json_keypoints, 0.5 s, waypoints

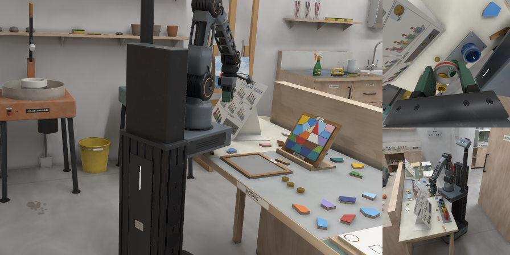R 357 64 1051, -1 -1 -100, -91 -42 1, 47. Base. Camera -1174 -1083 1426, 72 64 -27, 67 -74 5
{"arm": {"points": [357.5, 65.3, 1171.0, 387.3, 78.6, 1050.7, 326.6, 50.3, 1051.2]}, "base": [0.0, 0.0, 0.000]}

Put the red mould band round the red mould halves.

{"arm": {"points": [371.8, 258.5, 1151.9, 397.0, 268.3, 1031.7, 345.1, 247.5, 1032.1]}, "base": [0.2, 0.0, 0.000]}
